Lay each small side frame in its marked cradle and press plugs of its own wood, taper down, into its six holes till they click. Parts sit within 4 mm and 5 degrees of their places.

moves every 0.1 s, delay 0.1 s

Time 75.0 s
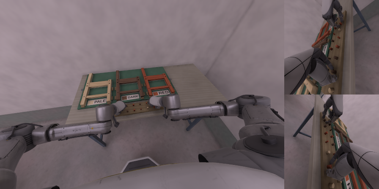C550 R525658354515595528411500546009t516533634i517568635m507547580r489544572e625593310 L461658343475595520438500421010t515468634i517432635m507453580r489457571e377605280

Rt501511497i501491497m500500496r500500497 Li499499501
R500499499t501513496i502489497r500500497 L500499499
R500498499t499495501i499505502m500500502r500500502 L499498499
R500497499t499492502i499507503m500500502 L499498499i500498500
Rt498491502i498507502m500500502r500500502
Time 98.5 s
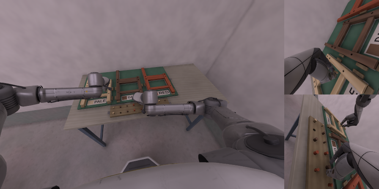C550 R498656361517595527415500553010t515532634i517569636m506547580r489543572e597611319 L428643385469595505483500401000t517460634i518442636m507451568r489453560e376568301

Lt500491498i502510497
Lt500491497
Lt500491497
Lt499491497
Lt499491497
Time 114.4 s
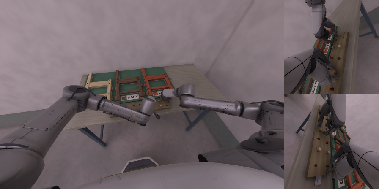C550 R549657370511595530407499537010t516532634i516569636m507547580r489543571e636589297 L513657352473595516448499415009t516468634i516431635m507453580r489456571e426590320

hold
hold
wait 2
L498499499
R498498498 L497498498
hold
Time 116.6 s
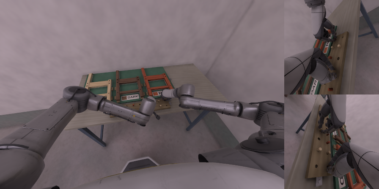C550 R548658370511595529407499537000t517540634i518559636m507547576r489543567e635590297 L512658352473595516448500415000t517462634i518439636m507453576r489456567e426590320

Rt501508497m500500497r500500497 L499498499t501492498m500500497r500500497
R500497499t501509497m500500497r500501497 L499495499t501492498m500500497r500499497
R500495499 L499491499
R499493499t501508498m500500497r500501497 L499485499t501492498m500500497r500499498
R499492499 L498479500500499500500
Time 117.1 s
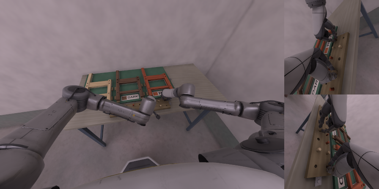C550 R548657370511595529407499537000t517540634i519559636m507547571r489544563e635589297 L512656352473595516448499415000t517462634i518439635m507453571r489455563e425589320

R499490499500501500500 L491473506500498500500t501492498m500499498r500499498e493483506
R499487499500502500500t501509497m500501498r500502499 L483470513500496500500e486480505
R497483500500504500500 L471476524500495500500e477480502
R494480502500506500500 L462487531500495500500t501492497m500499499r499499500e472484498
R488479504500507500500 L457494535500495500500e469487495
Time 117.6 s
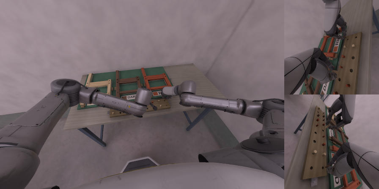C550 R547649371512595529409499542000t517540634i519558636m507548568r489547560e636587298 L501643361472595514454500411000t517462634i518439635m507452568r489454560e416579322

R482480507500508500500 L457495535500495500500e472488494
R476486510500509499500 L456495535501495500500e473489493
R472492512500510499500 L457496535501495500500e476490493
R470496513500510500500 L456496535500495500500e480491494
R470496514501510500500 L457495536500495500500e484491495
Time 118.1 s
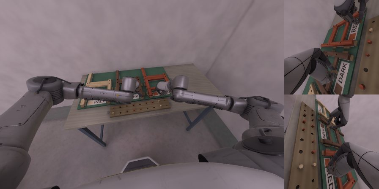C550 R536643376517595526417500556000t517540634i519558636m507548568r489547560e625595307 L479641380471595511462499408001t517462634i518439635m507451568r488453561e403574318

R469497514501510500500 L457495535501495500500e485491495
R469497513501510500500 L457495535501495500500e488492496
R469497513500510500500 L456496535501495500500e490493496
R470497514500510500500 L457495535501495500500
R470498513501510500500 L457495535501495500500
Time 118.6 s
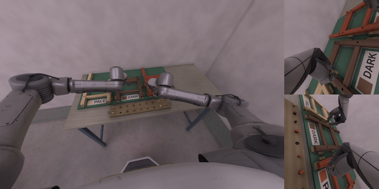C550 R522642383521595522428500569000t517540634i519558636m507548568r489547560e611602316 L459640397470595509469499405001t517462634i518439635m507451568r488453561e398570316

R471498513501509499500 L458495535501495500500
R474497512501508500500 L457495535501495500500
R477497510500508500500 L457495535501495500500e506496504
R481498508501507500500 L460495533501495500500e510497506
R485500506501505500500 L463495531501496500500e513499507
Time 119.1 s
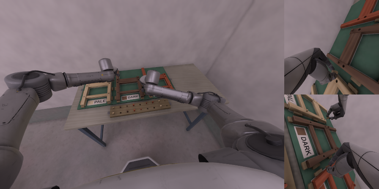C550 R508642390525595519440500580000t517540634i519558636m507548568r489547560e591607325 L435638417469595506479499402001t517462634i518439635m507451568r488453561e398567317

R490503504 L470498525501497500500e516503509
R494504502500501500500 L477501518501498500500
R498504501 L488504510
R499503499 L496506503
hold
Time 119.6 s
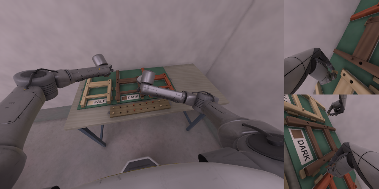C550 R505644392525595518443500582000t517540634i519558636m507548568r489547560e587608326 L425639426470595505482500402001t517462634i518439635m507451568r488453561e402568319

R500500499 L500500498
hold
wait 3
L501499498
R501499499 L502499498
hold
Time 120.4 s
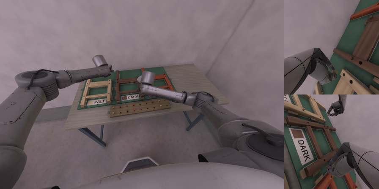C550 R505644392525595518442500582000t517540634i519558636m507548568r489547560e587608326 L425640426469595506482500402001t517462634i518439635m507451568r488453561e403568319

hold
hold
R493503505501500500500 L499508497
R487507511502500501500t503508498m500501500 L498517496501499500500
R485507513502500501500 L498521497
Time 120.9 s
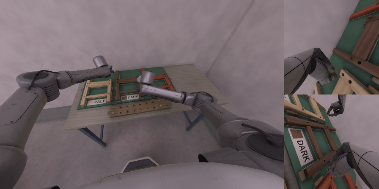C550 R503645394525595519442499582000t517540634i519558636m507548568r489547560e585609326 L425642426469595506482500402001t517462634i518439635m507451568r488453561e402569319

R488505511502500501500 L499517497501500500500
R493506505t503508498 L500511498
R498507500t503508498 L499508497501500501500
R500506500t503508498 L500505499
R500504501t503508498 L500504500
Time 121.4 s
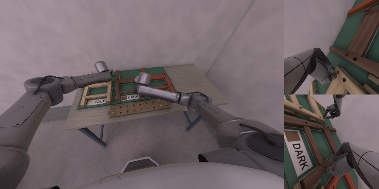C550 R499650398524595520443497582000t517540634i519558636m507549568r489547560e580610326 L424650426468595507483502401001t517462634i518439635m507451568r488453561e404576318

R500503500t503508498 L500503500
Rt503508497e500499501 L500502498
Rt504508497
Rt504508498
Rt504508498
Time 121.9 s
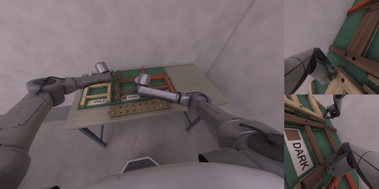C550 R499651398524595521442497582000t517540634i519558636m507549568r489547560e580610326 L424651426468595507483502402001t517462634i518439635m507451568r488453561e405576318

Rt504508498
R500500499t504510497i501488495 Lt502490497i501509497
Rt504513496i502485494 L500500498t502487496i501512496
R501501498t504513496 L500501498t502487496
R501501498500502500500t504513496 L500501498500498500500t502487496
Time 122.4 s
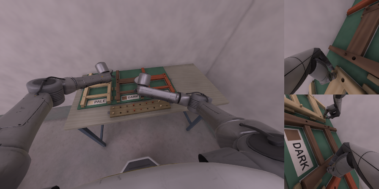C550 R499651398524595521442497582000t517540634i518558636m507549568r489547560e580610326 L424651426468595507483502401000t517461634i517439635m507451568r488453561e405576318

R501502499500505500500t504513496 L500502499500495500500t502488496i502513496
R500502500500511500500t504513496 L500502499500489500500
R500502500500516500500t504513496i501485494 L500502499500484500500e521504507
R500501500500519500500t504513496 L500502499500481500500
R500501500501519500500t504513496 L500501499500482500500
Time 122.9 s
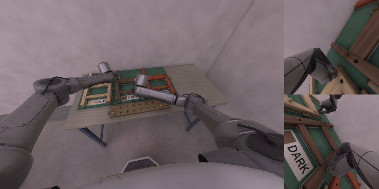C550 R499651398527595516458496591000t517540634i518558636m507549568r489547560e576612326 L424652426468595502500502400000t517460633i517438636m507451568r488453561e409578319

R500501499501512499500t504513496 L501501499500488500500
R500500499500505499500t504513496
R500500499t504513496
Rt504513496
Rt503510497i502489496 Lt501491497i502510496
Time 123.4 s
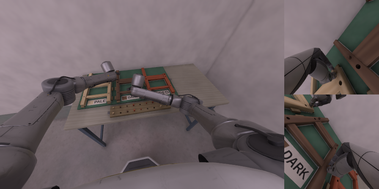C550 R499652398529595512471496596000t517540634i518558636m507549568r489547560e570614326 L424652426469595497515502401000t517460633i517438636m507451568r488453561e415579321

R500499499t501503499i501496499 L500500498t500497499i500504499
Rt500499500i500501500 Lt500501500i500499500
L500499498
Rt500499500 Lt500501500i500499500
Ri500501500
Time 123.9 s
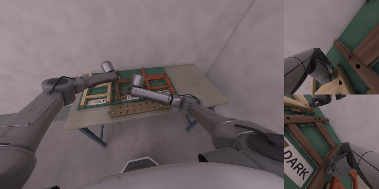C550 R499652398529595512471496596000t516538634i518559636m507549568r489547560e570614325 L424652426468595497514502401002t516462634i517436636m507451568r488453561e415579321

Rt500497500i500503500 Lt500503500i500497500
Rt499494499i499509499m500499503r500499503 Lt499505500i499494499m500501503r500501503
Rt499494500i499509500m500499504r500499506 Lt499505500m500502505r500501506
R501497499500500501500t500497500m500498508r500499506 L500497498500500499500i499497500m499501508
R501494499499499502500i499502500m500500505r500499506 L500494498500500498500t500501500m499500505r501501505
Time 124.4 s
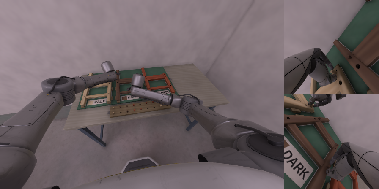C550 R499652398529595512471496596010t516532634i517568635m507548571r489545565e570614325 L424652426468595497514502401009t516467634i516431635m507453572r488455565e415579321

R502489500497498506500m500501504r500498505 L498489498500501493500i500501500m500500503r501502504
R503486500495498511500m500500502e513496502 L497485497501502489500t500500501m500500502r501502504
R504487496495498513500m500500502e517498499 L498486494501502486500m500500502
R504491492494498513500m499500502r500500501 L499491490501502485500m500500502
R505495490494497513500m499500502 L499495488501502486500m500500502
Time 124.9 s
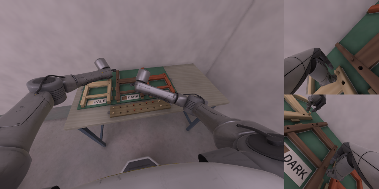C550 R500646397514599507469498595010t516532634i516569635m507547577r489543571e575613325 L424646425484599499512501401010t515468634i516431635m507453577r490457571e406575318

R505499490495497512500m500500502 L499499487500502487500m500500502
R504502493497499508500m500500502 L500502491500501491500m500500502
R502504497 L500504496
hold
R500501499
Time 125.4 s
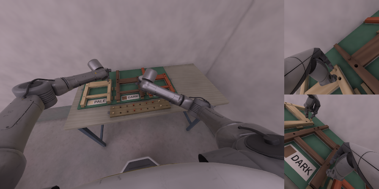C550 R501647394500600500466500594010t516532634i516569635m507547580r489543571e582616321 L424647421500600500510500401009t515468635i516431635m507453580r490457571e397576314

hold
hold
R500502499 L500503498
R501506499 L499506498
R501508499 L499509497
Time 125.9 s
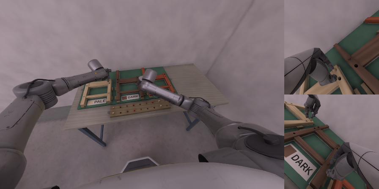C550 R501648394500600501466499594010t516532634i516569635m507547580r489543571e582616321 L424648422500600500510500401009t515468635i516432635m507453580r490457571e397577314

R502509499 L499511497
R502511499 L499512498
R501513499 L498515498i499497502
R500513499 Li499496502
Li499494502
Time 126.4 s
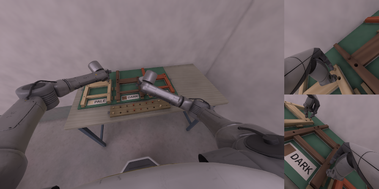C550 R501650395499600502467498594011t516532634i516570635m507548580r489543571e582617321 L423649423500600501510501401007t515468635i517435634m507453580r490457571e397579315

Ri500498501 Li499493502
L499514497i499492502
Li498491502
R500508498 L499514498i498490503
R500506498 L499514498i498489503
